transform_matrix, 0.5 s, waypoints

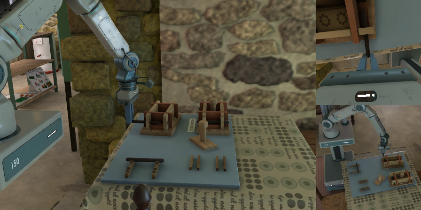R 312 499 793, 0 0 -100, -7 -100 0, 11. Camera 651 -784 1249, -17 94 -29, 99 17 -3
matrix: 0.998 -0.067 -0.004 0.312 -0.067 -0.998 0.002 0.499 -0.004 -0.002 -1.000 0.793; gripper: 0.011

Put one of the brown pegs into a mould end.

matrix: 0.998 -0.068 0.005 0.347 -0.068 -0.998 0.000 0.497 0.005 0.000 -1.000 0.793; gripper: 0.000
